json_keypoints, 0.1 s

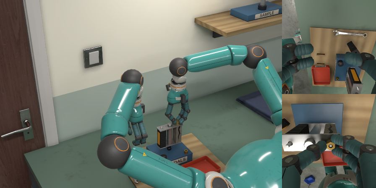R 475 -31 1056, -1 1 -100, -21 -98 -1, 6, tips 0 -12 146, 12 11 146, -12 12 147. L 431 232 1110, 0 0 -100, 97 -25 0, 45, tips 0 32 129, 12 -30 131, -12 -30 131. Base. Camera -500 986 1962, 67 -57 -49, -65 -76 -1
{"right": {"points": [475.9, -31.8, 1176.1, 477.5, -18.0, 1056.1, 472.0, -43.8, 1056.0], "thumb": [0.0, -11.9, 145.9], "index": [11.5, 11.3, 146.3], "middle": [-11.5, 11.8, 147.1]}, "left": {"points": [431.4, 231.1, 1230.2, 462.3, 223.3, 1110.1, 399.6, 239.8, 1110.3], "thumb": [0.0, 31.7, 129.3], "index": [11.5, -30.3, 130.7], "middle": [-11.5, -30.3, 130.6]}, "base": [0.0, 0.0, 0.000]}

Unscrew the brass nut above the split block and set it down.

{"right": {"points": [476.2, -31.7, 1175.4, 477.1, -21.1, 1055.4, 473.0, -40.6, 1055.3], "thumb": [0.0, -13.3, 145.6], "index": [11.5, 8.2, 146.3], "middle": [-11.5, 6.1, 146.9]}, "left": {"points": [431.6, 231.2, 1230.1, 462.6, 223.3, 1109.9, 399.7, 239.9, 1110.2], "thumb": [0.0, 31.7, 129.4], "index": [11.5, -31.0, 130.6], "middle": [-11.5, -31.0, 130.6]}, "base": [-0.1, -0.1, 0.000]}
